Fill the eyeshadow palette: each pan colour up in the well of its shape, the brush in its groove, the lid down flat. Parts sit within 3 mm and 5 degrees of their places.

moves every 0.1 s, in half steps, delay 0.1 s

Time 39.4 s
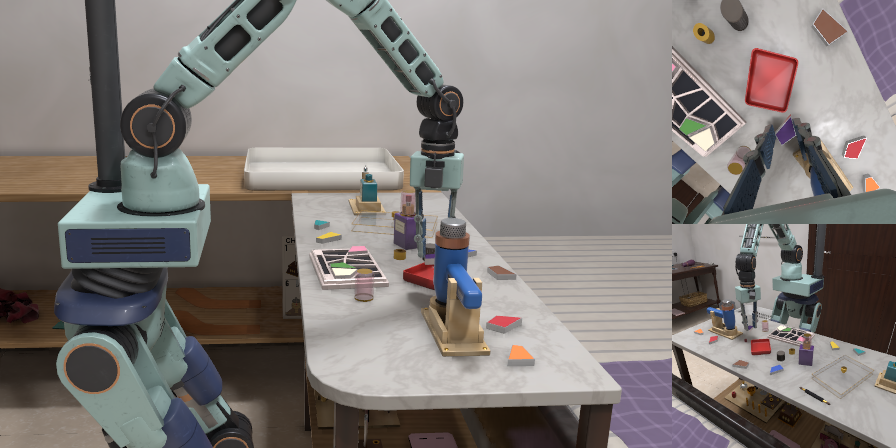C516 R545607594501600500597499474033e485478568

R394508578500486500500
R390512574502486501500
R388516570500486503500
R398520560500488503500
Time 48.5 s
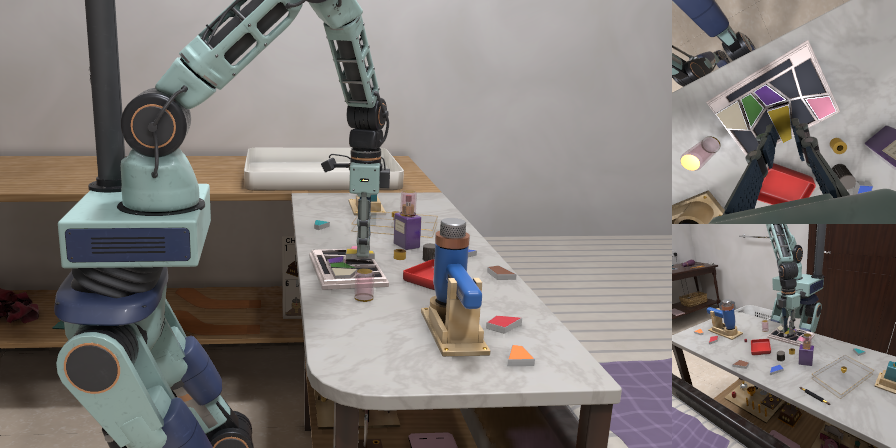C516 R515617623500600502509498600027e487481571

R500516500
R500516500
R500514500
R500510500
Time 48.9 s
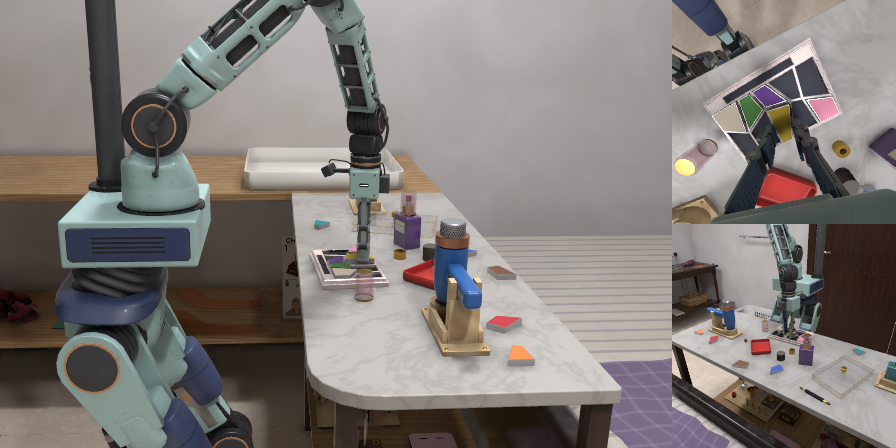C516 R515620623500600502509498600027e489483573

hold
hold
R500502500500500500538
hold
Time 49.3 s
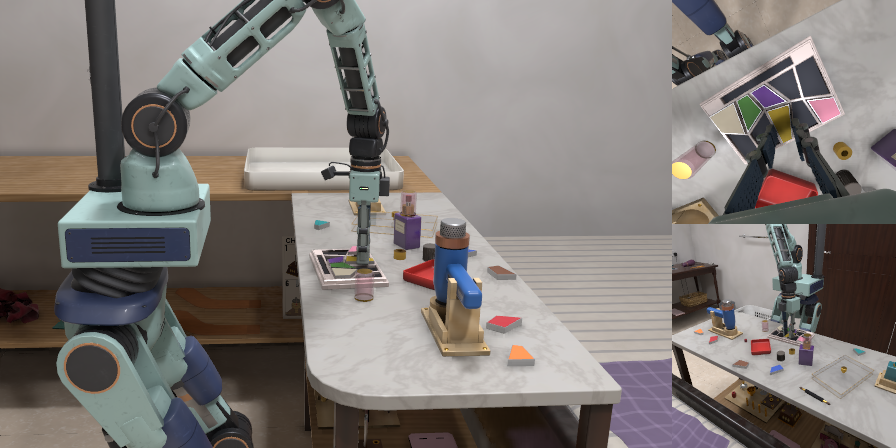C516 R515621623500600502509498600027e489483573

hold
hold
hold
hold
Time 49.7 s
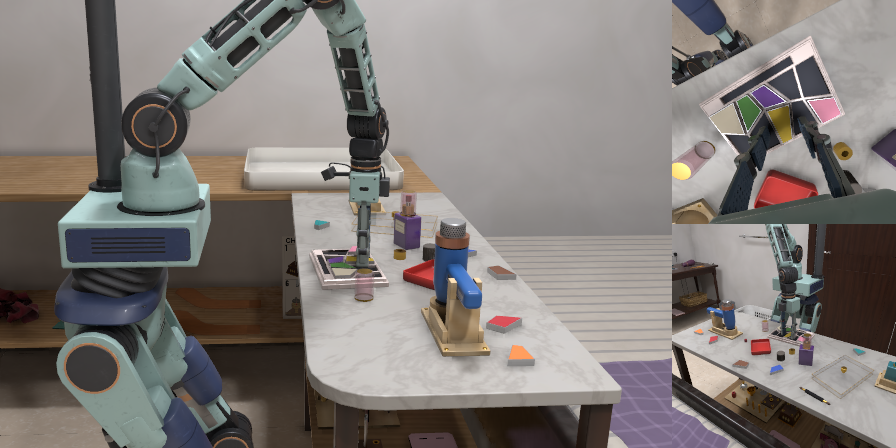C516 R515621623500600502509498600065e489483573

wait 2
R501498498
R501494498
R510486497500506500500
R525476491500516500500
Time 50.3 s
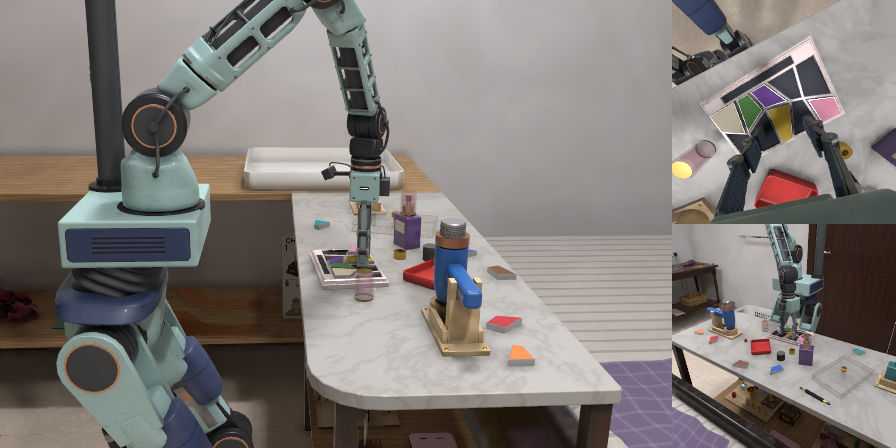C516 R515620623500600502510498599065e488482572

R547472481500530500500
R573470471500546500500
R591472461499558502500
R604476451499570502500
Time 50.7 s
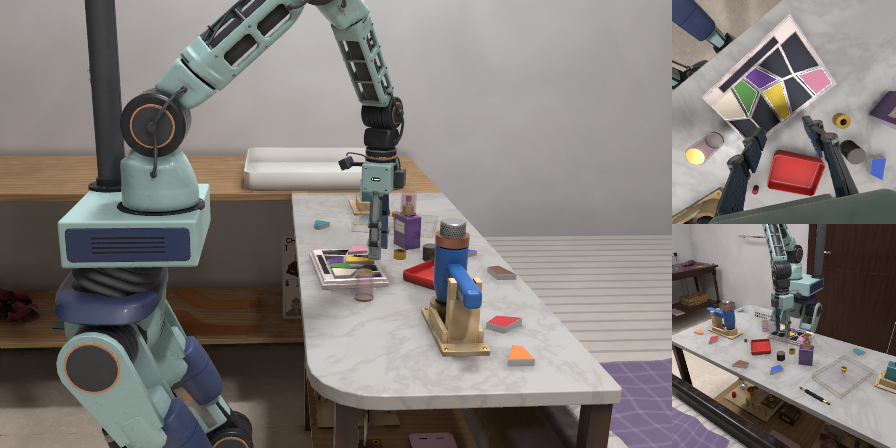C516 R528614618500600502537498593065e489483568

R607486441500578500500
R604490434498582499500
R599494425498586499500
R591494421498586499500
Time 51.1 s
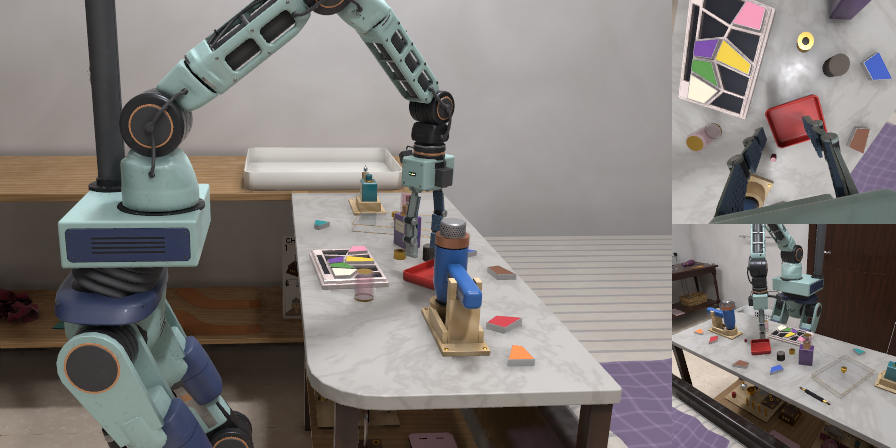C516 R551611605499600501583500555065e494488565

R580494416498584499500
R571496411500584497500
R563498402500586497500
R550500400498584499500
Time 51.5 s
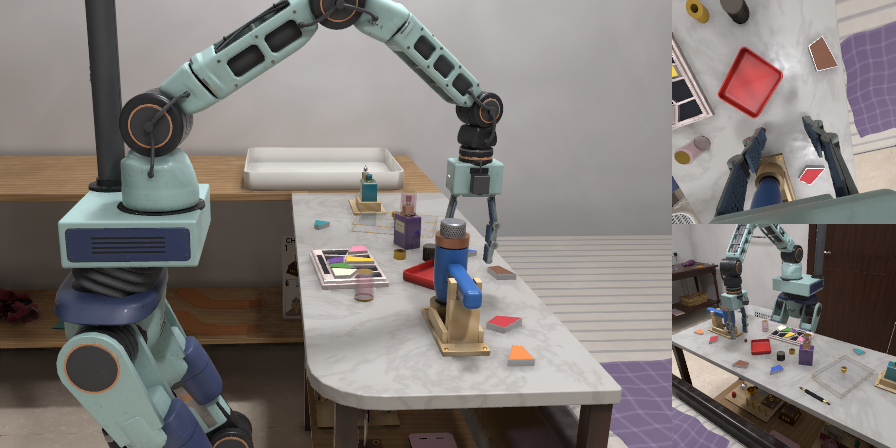C516 R568610585500600501600500492065e498494561

R544500390498586499500
R534500387498584499500
R526500381498586499500
R514506384498582499500
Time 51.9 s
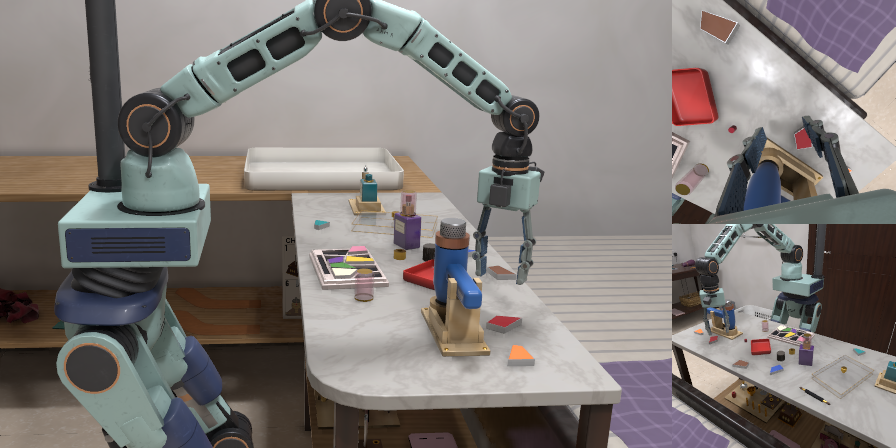C516 R578610561500600501574501433065e501498554

R506514378498580499500
R497522379498576499500
R493530391498568499500
R489534406498558499500
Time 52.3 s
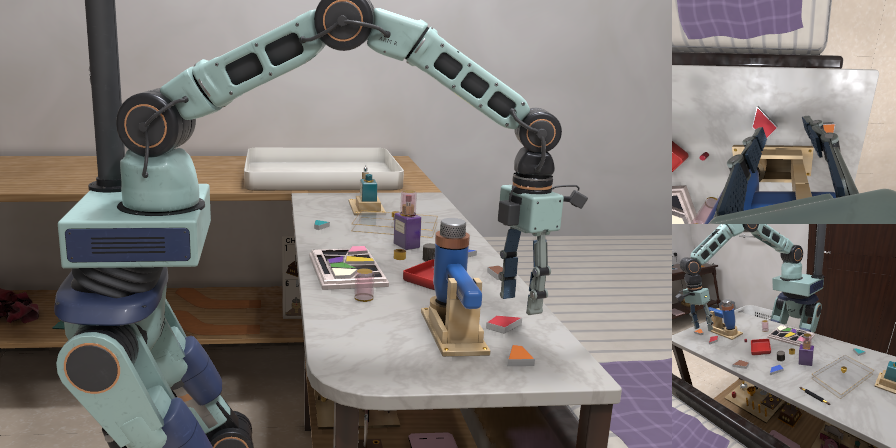C516 R579613534500600500522500403065e502503546

R490530424498546499500
R492520448498530499500
R495510474500514500500
hold
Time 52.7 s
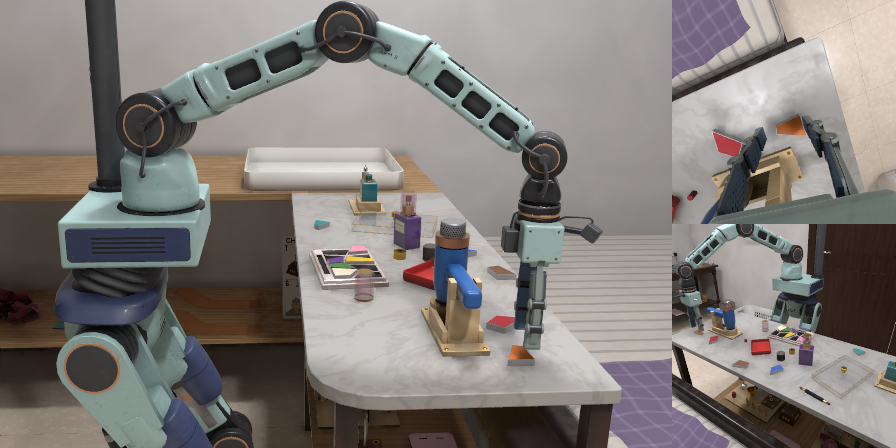C516 R577619520500600500492500400065e503506541

hold
R499500502498500499500
hold
R500500500
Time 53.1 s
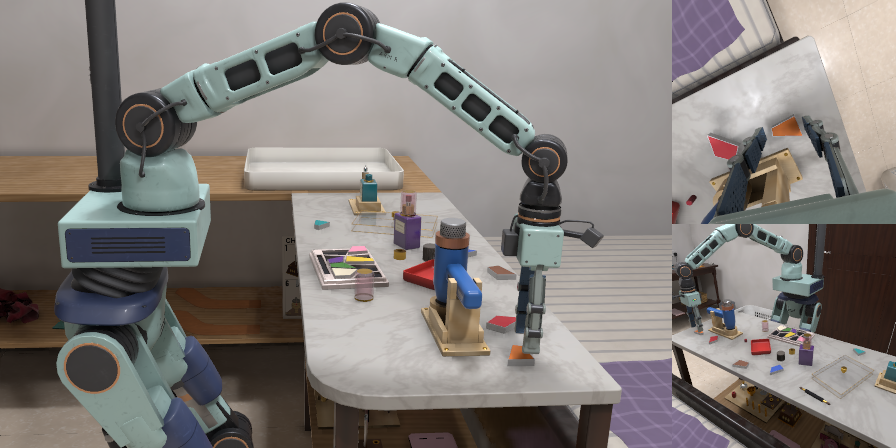C516 R576619519500600500491500400065e503506541

R503506500
R504518501
R506526502
R504522501
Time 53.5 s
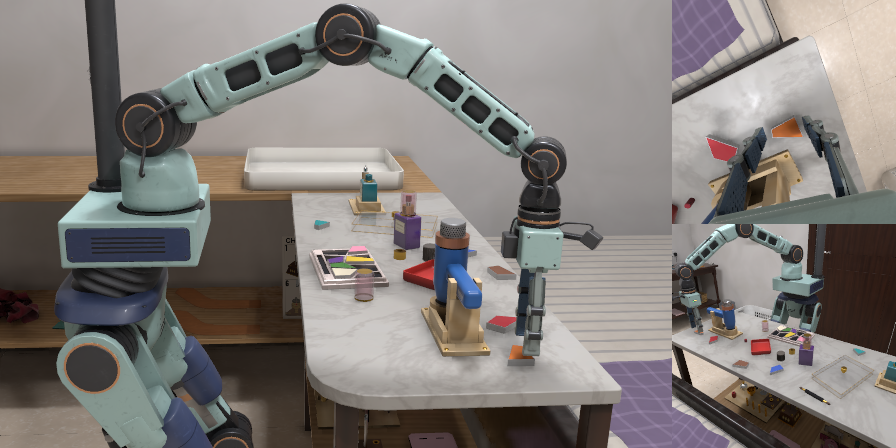C516 R577622519500600500491500400065e504508541

R502512501
hold
R500502500
hold
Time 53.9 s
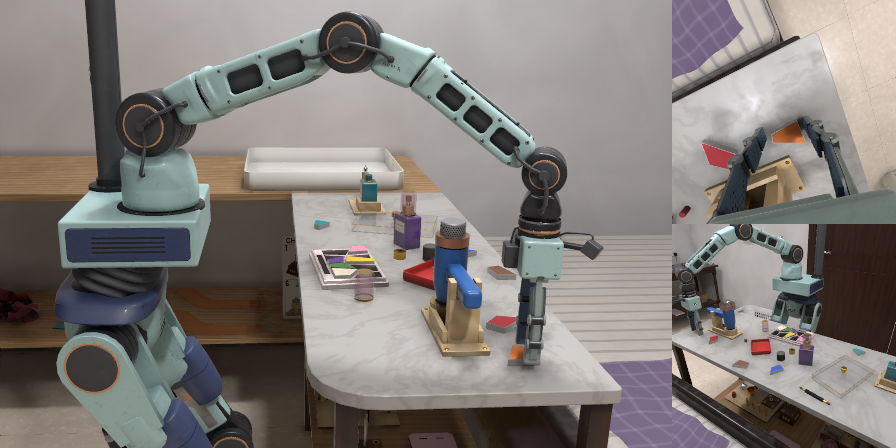C516 R577624520500600500491500400065e505509541

hold
R498500499500500500475
hold
hold
hold
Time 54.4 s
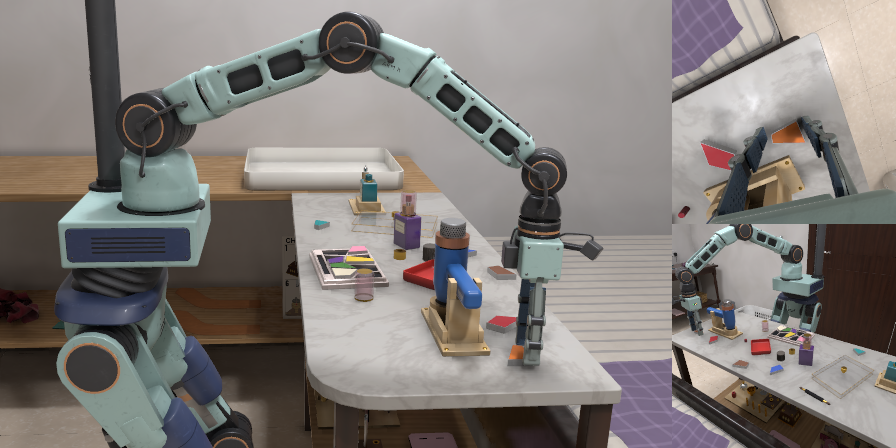C516 R577624519500600500491500400059e505510541

hold
hold
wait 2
R502496501
R501492506
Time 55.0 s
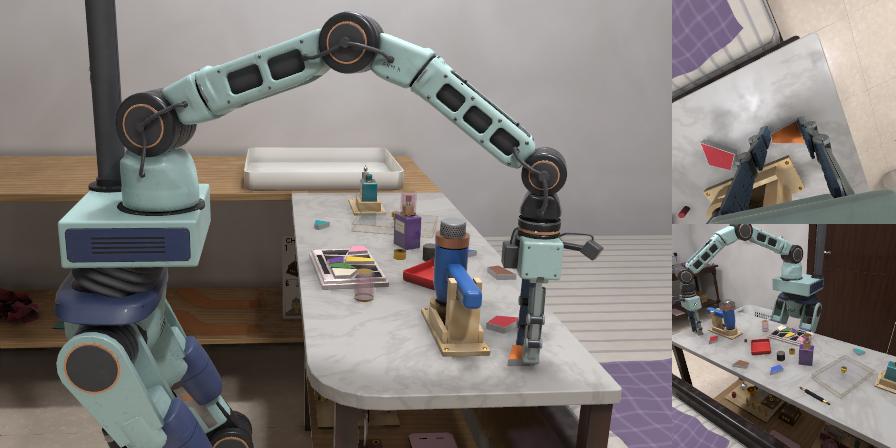C516 R577624519500600500491500400050e505509541

R502480517500496500500
R504468534500490500500
R508454562500482500500
R510448586502476501500
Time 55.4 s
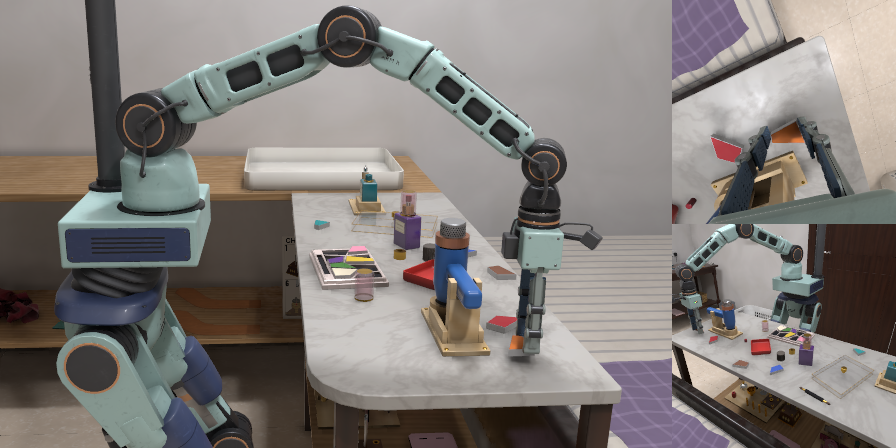C516 R578620523501600500494500400050e504506543

R509454606500468503500
R503468616499462502500
R498482627500458500500
R491492629502458501500
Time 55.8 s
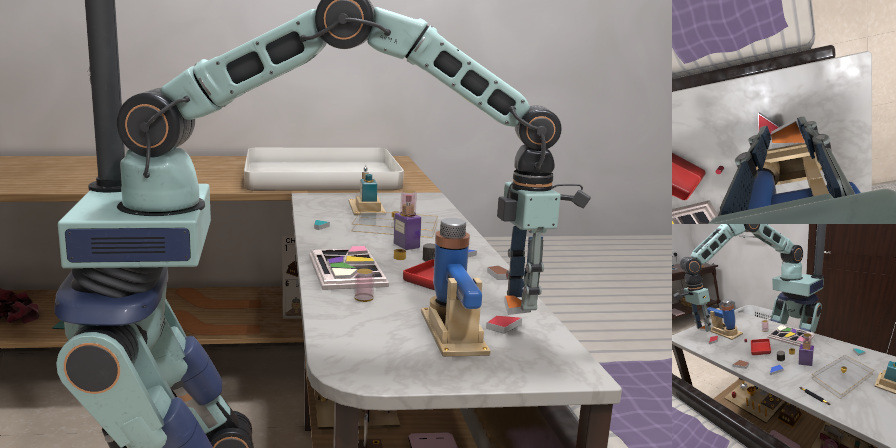C516 R579610549500600500522500402050e501498556

R482500631502456501500
R472500628503454500500
R459500628503452500500
R449500622500452500500
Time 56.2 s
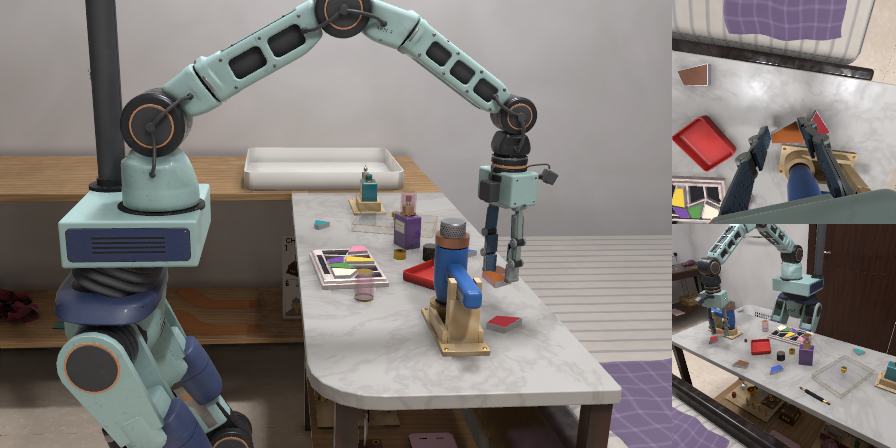C516 R574610578500600501554500416050e498494567

R439500615500454500500
R430500610502454501500
R420500603502454501500
R410500600502452501500
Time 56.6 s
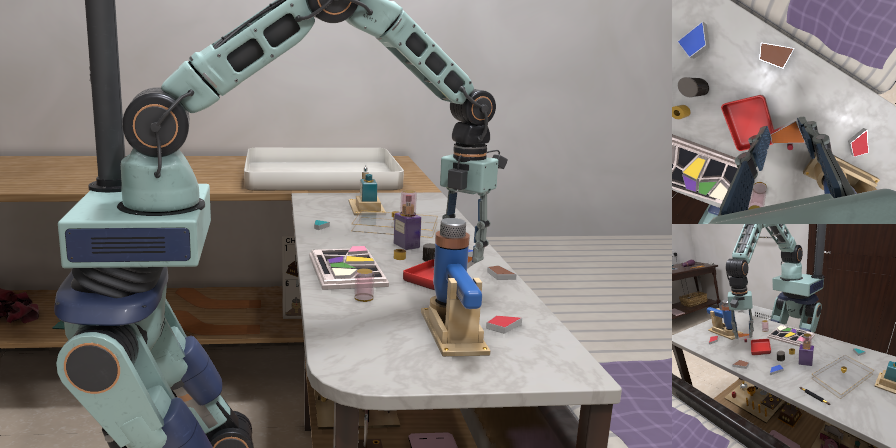C516 R562610600501600500578500437050e494490574

R401500588502454501500
R398500580502456501500
R392504574502458501500
R391510565499460502500
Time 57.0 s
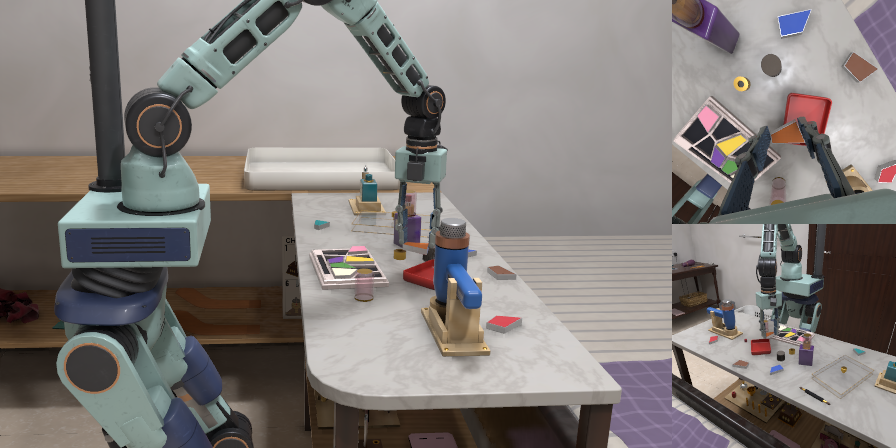C516 R537610622501600501596500473050e484481583

R399514556499466502500
R413516544502472501500
R438514528502480501500
R461510518502486501500
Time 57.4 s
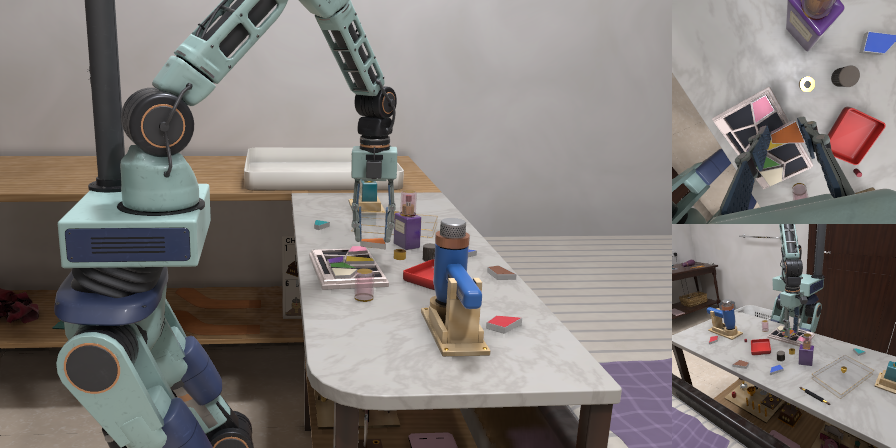C516 R516613633500600501600500497050e478478588

R484510508
R496510502
R500510500499500502500
R500508500
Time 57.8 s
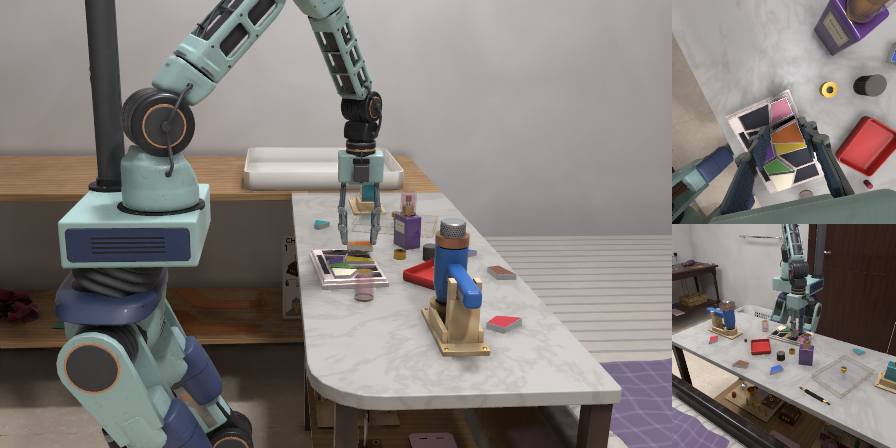C516 R513615635500600502600500501050e478478589

R501506498
hold
hold
hold
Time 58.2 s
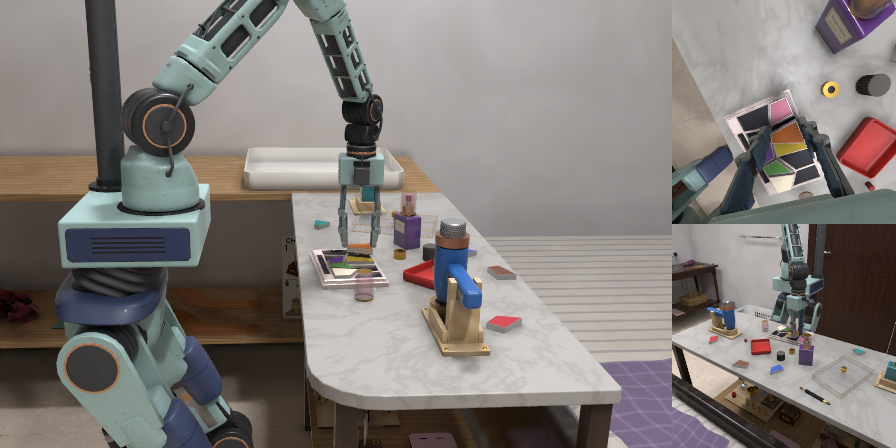C516 R513616635500600501600500501050e479479589

R499508502498500499500
R499514502
R500518500
R501516498
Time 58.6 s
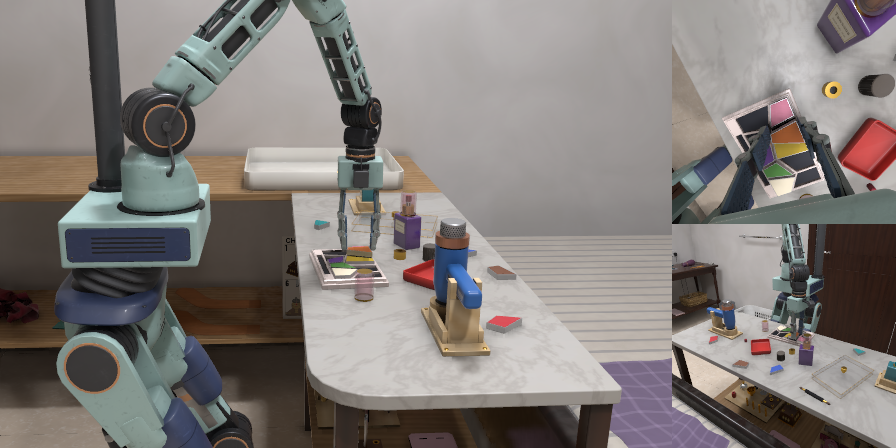C516 R513619635500600500600500501050e479480591

R500514500501500498500
R500510500
hold
hold
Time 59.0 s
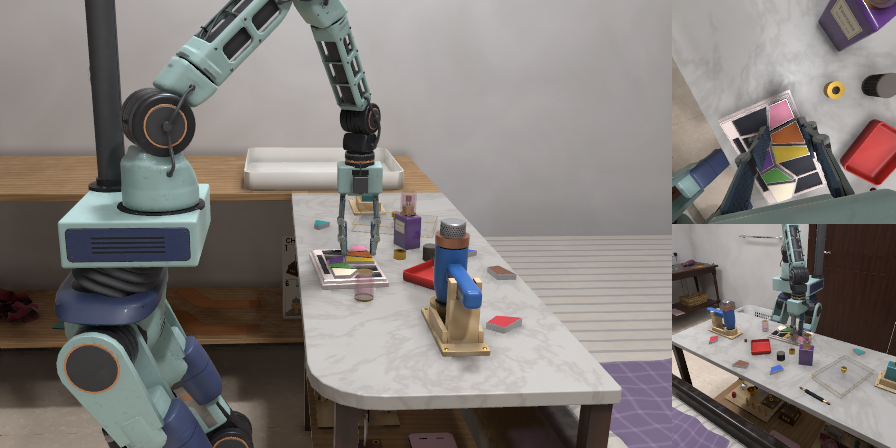C516 R513621635501600501600499501050e480481592

R500500500500500500511
hold
hold
hold
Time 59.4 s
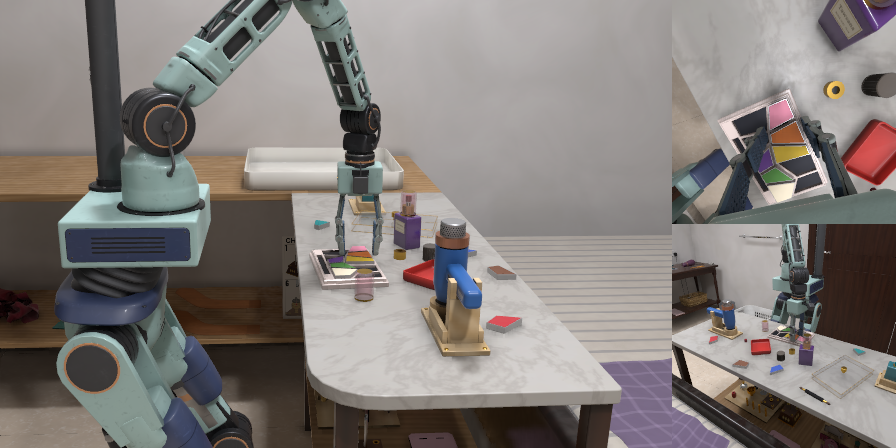C516 R513621635501600501600499501061e480481592

hold
R500492500
R500482500
R500474500
R500474500
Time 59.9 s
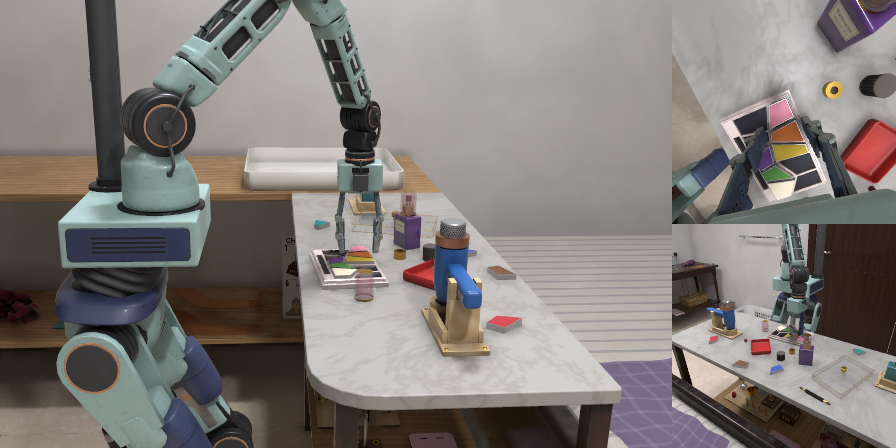C516 R513619635501600501600499501061e479480591

R500484500
hold
R500500500
hold
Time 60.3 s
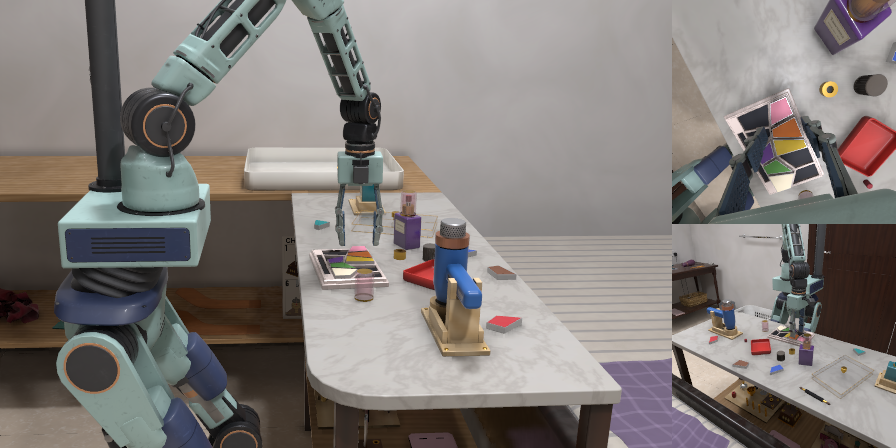C516 R513615635501600501600499501061e478478590

hold
B499503500
B499508500
R499500502 B498514500
B498519500
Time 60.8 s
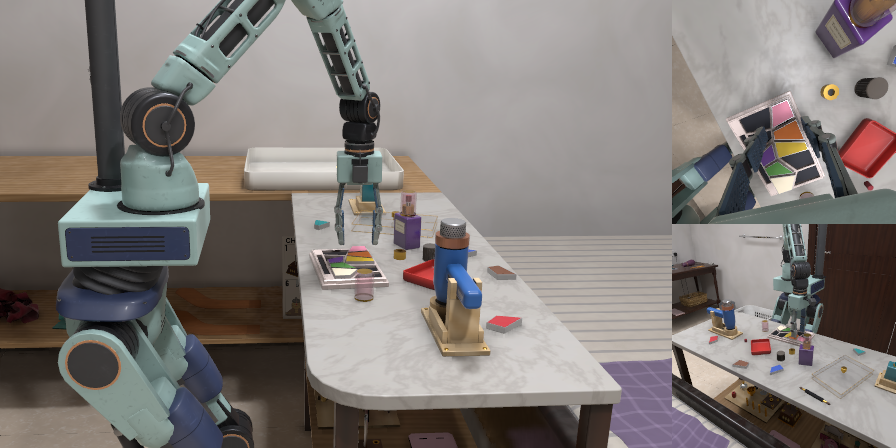C516 R512615638501600501600499501061e477478593

B497524500
B497528500
B496531500
B496533500
